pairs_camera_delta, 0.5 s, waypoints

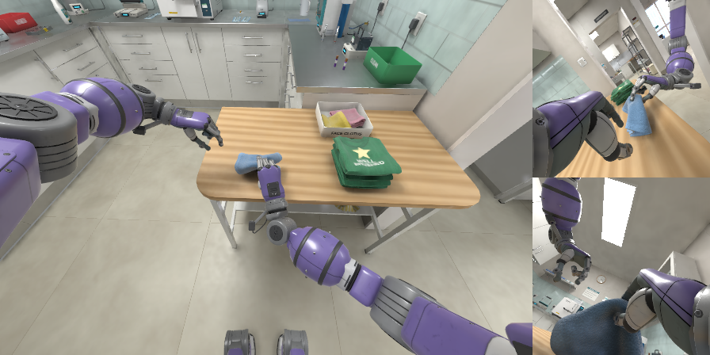R -22 -49 573, -24 -62 75, -5 -76 -65, 1, tips 15 37 123, 16 60 125, 6 45 63, -10 43 56. L -173 -107 582, 38 57 73, -93 24 29, 20, tips 15 -22 124, 16 -71 125, 6 -44 74, -10 -40 66. Base. Head 0 52. Camera 1310, 0 -62 -78

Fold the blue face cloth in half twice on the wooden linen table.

R: position x=+5 y=+36 z=-5 rotation rx=+0.1 ry=-0.1 rz=+0.0 grip=-1 thumb thumb_x=+1 thumb_y=+12 thumb_z=-4 index index_x=+2 index_y=-16 index_z=-6 middle middle_x=+0 middle_y=-1 middle_z=+1 ring ring_x=+0 ring_y=-1 ring_z=+0 | L: position x=+0 y=+0 z=+0 grip=+1 thumb thumb_x=+0 thumb_y=-1 thumb_z=+0 index index_x=+0 index_y=+0 index_z=+0 middle middle_x=+0 middle_y=+0 middle_z=+0 ring ring_x=+0 ring_y=+0 ring_z=-1 | base forward=+0 left=+0 turn_left=+0.0
